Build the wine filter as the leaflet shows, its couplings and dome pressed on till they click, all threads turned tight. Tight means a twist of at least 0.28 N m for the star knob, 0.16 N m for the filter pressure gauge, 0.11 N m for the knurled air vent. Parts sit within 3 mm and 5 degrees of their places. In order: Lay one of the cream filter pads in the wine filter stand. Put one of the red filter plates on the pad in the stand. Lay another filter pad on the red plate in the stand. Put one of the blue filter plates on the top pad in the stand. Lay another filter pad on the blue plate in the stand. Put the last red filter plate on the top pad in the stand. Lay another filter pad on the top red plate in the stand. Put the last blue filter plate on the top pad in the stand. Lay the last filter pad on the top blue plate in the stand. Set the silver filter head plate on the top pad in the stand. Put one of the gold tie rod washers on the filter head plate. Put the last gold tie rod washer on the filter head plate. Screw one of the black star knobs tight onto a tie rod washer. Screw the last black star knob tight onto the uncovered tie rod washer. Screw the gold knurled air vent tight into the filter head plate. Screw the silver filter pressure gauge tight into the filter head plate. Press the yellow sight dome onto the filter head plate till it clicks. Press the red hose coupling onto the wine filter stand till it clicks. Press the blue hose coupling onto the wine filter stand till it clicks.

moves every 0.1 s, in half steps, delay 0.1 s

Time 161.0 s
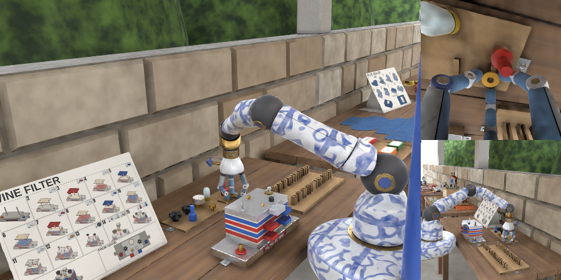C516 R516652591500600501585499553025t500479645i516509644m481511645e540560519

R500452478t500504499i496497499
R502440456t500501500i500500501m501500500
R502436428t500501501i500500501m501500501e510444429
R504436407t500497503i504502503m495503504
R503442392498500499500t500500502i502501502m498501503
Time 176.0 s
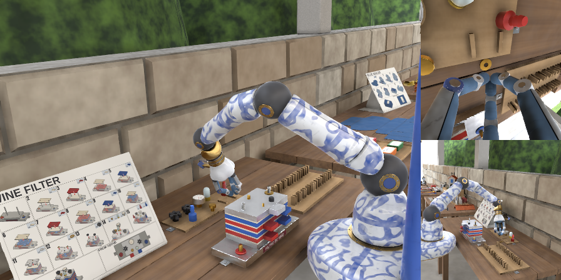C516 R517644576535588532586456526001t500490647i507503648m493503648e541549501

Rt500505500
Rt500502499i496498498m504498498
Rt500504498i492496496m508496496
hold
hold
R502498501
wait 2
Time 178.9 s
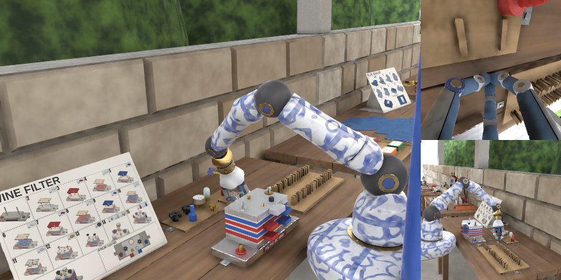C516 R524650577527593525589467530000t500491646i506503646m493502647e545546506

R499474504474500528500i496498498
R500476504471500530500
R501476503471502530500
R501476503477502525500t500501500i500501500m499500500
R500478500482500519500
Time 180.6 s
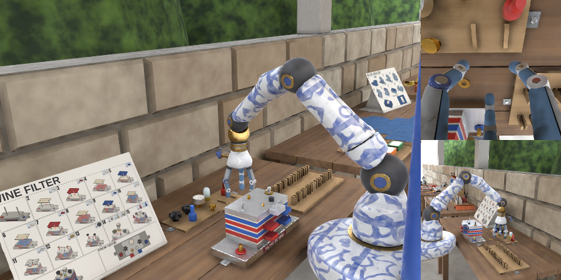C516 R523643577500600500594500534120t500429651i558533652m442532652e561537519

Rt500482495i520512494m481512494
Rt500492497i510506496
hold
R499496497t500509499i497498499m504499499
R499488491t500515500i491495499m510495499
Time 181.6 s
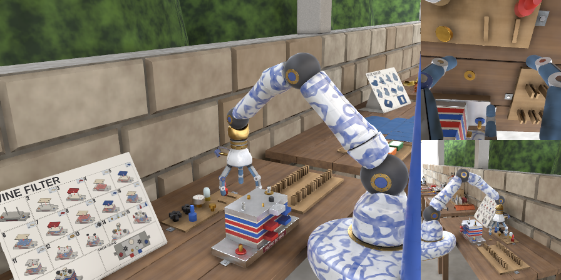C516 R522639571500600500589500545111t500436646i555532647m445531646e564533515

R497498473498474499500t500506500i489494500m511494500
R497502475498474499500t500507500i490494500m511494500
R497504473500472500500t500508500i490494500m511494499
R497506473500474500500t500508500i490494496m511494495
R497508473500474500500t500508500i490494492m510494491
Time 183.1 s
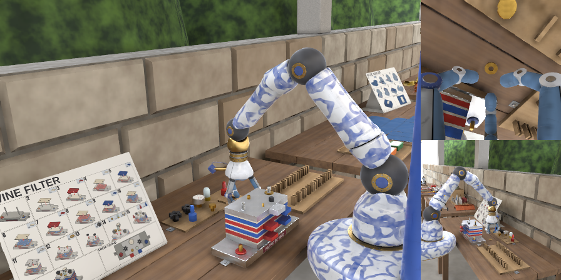C516 R521644557500600500565500576040t500469634i523513632m477513632e565530511

R502510501t500501498i501501501m498501501
R504528500t500507497i489494495m510494495
R504548500498498499500t500499499i500501500m500501500
R503562499t500501500i502501501
R500558500
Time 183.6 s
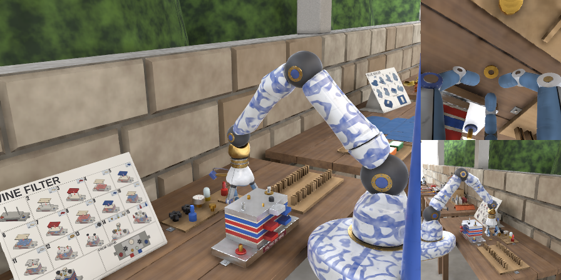C516 R521655557501600499564500577038t500472632i522513632m478513632e561534514

R500544500
R502526501
hold
Ri501501501m499500501
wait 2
Rt500505501i497498501m503498501
hold
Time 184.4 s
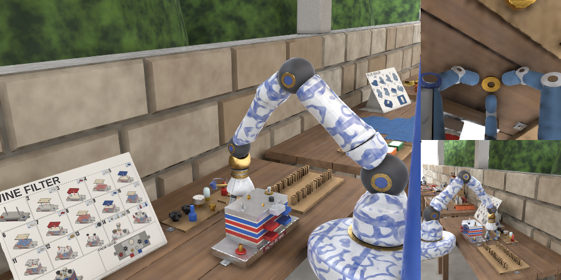C516 R521659557500600500564500577039t500472632i523513632m477514632e559536516

Ri496498501
Rt500503501i496498501m504498501
Ri496498501m504498501
R500506500t500502501i496498501m504498501
Rt500503500i496498500m504498500
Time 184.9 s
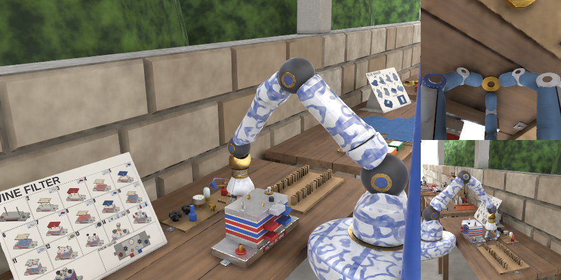C516 R522659557500600500564500577026t500478632i518510632m482511632e559536516

Rt500503500i496498500m504498500
Rt500503500i496498500m504498500
Rt500499500i499499500m501499500
Rt500502499i496498498m504498498
Ri496498497
Rt500502499
Ri496498498
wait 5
R500500500
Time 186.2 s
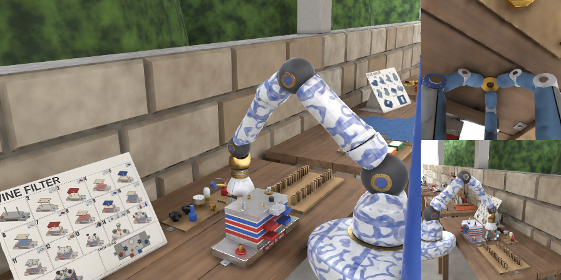C516 R522659557500600500564500577022t500480632i516509632m484509632e559536516

R500494500
R500484500
R499472497
R497456497
R494442498
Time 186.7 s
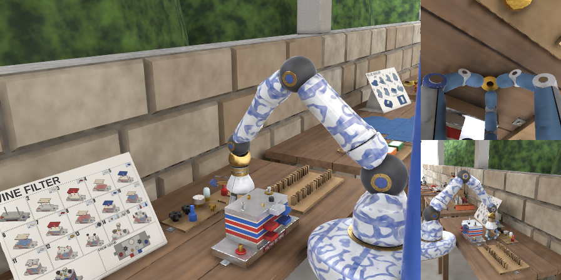C516 R521655557500600500564500577022t500479632i516509632m484509632e561534514

R494434493
R490430487
R486432480
R484434475
R483438466
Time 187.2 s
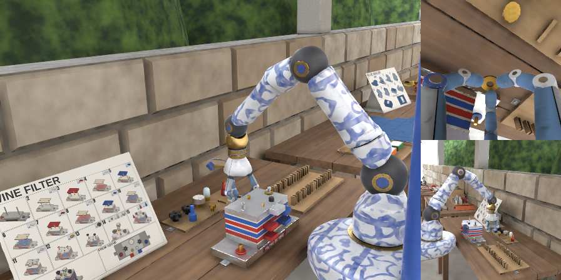C516 R519638553500600500564500577022t500479632i516509632m484509632e568527507

R484444457
R489448451
R492452448
R494456444
R497462441
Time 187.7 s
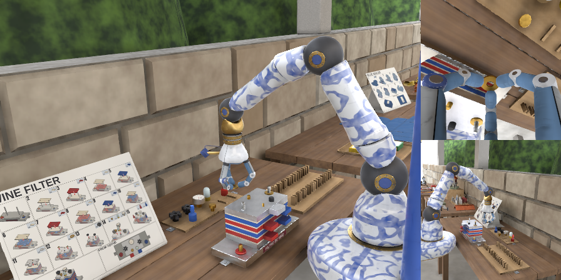C516 R516623540500600500564500577022t500479632i516509632m484509632e575522499

R500466438
R504470435
R505474433500500500500
R508478430
R510484429
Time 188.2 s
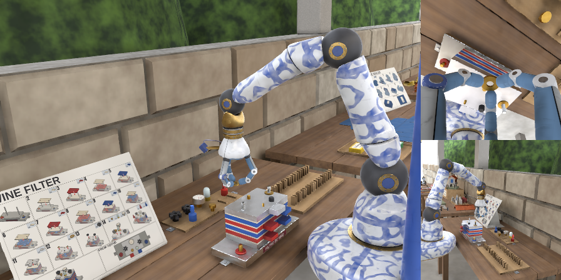C516 R517615523500600500564500577022t500479632i516509632m484509632e584517493

R512494430
R513506432
R513516439
R507524460
R503526482
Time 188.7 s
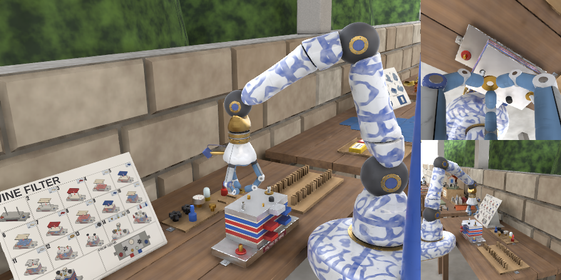C516 R520617508500600500564500577022t500479632i516509632m484509632e589516489

R501518496
hold
hold
hold
R503504499
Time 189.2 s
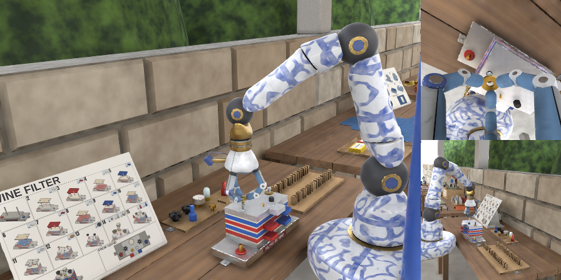C516 R520620507500600500564500577022t500479632i516509632m484509632e588516489

R503508497
R503508497
Ri497498498m503498497
hold
hold
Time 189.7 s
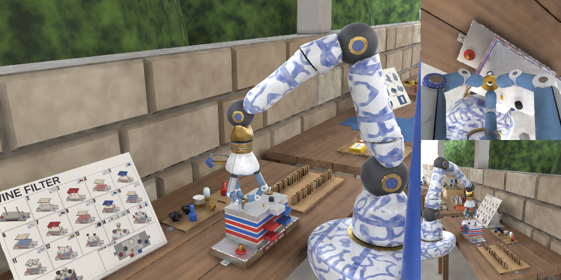C516 R521621506500600500564500577022t500479632i516508632m484509632e588516489

hold
R500502500
R500504500
R500504500
R500504500
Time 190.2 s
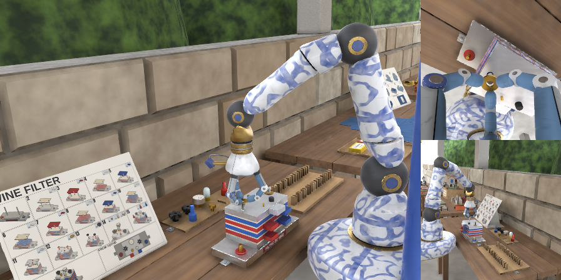C516 R520622506500600500564500577022t500479632i516508632m484509631e588516489

R502506501
hold
hold
hold
R500506500
R500512500
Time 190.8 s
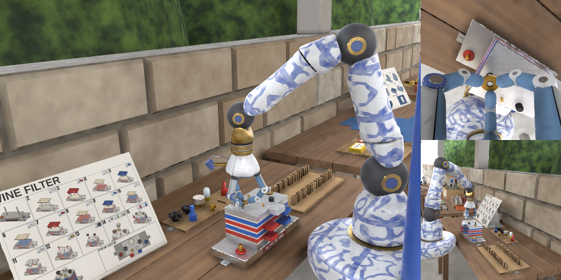C516 R521622506500600500564500577022t500479632i516508632m484509631e587516489

R500516500
R500516500
R500516500
R500512500
R500508500i497497498m503499499
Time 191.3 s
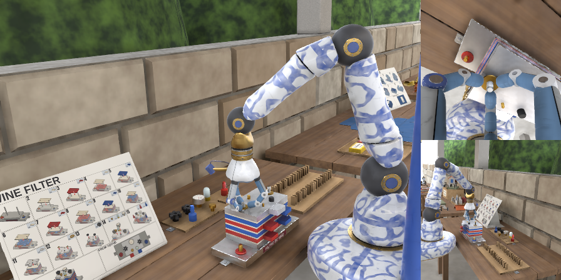C516 R521627506500600500564500577022t500479632i516508632m484509631e585517489

hold
hold
hold
Rt500501499i498499499m501499499
Rt500501500i499500500m500500499
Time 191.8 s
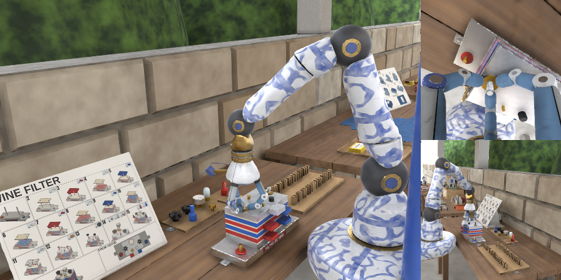C516 R521627506500600500564500577022t500479632i516508632m484509632e585517489

Rt500499500i501501500m499501500
Rt500498500i502501500m498501500
Rt500497500i503502500m497502500
Rt500493500i508505500m493504501
hold
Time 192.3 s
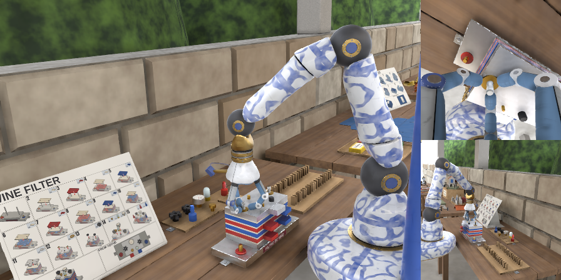C516 R521627506500600500564500577033t500474632i521511632m479511632e585517489

Ri505504501m495503501
hold
hold
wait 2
R500496500
R500486500
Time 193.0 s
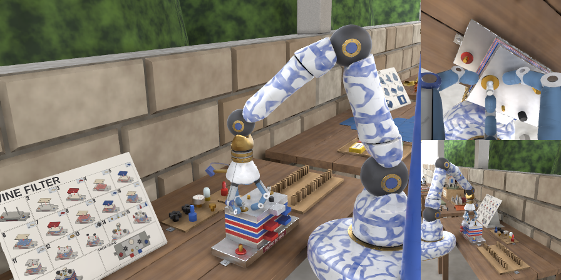C516 R521627506500600500564500577040t500472632i524514633m476513632e585517489

R500470500
R500454500
R500446500
R500446500
R502460501
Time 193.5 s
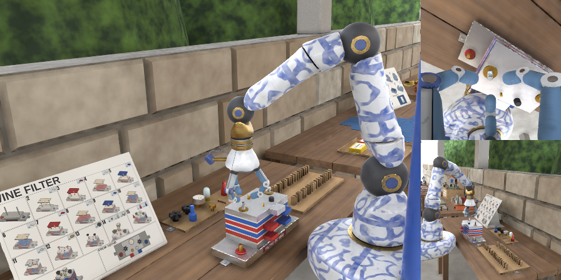C516 R521615506500600500564500577040t500472632i524514633m476513632e591515489

hold
R499496502
hold
R500500500
Rt500498502i502501502m498502502
Rt500487510i512507510m488507510
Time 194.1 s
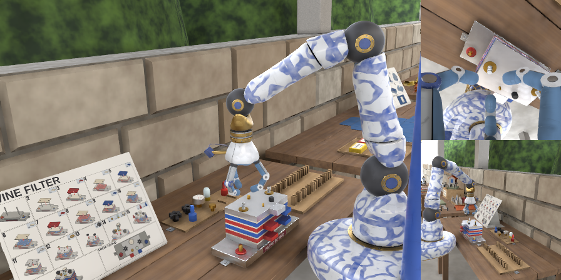C516 R521614506500600500564500577041t500471633i524514633m476514633e592515489

Rt500472515i529517515m471517516
Rt500459512i538522512m462522512
Rt500461505i534520504m466520504
Rt500474500i522512499m479513499
Rt500487498m490506498
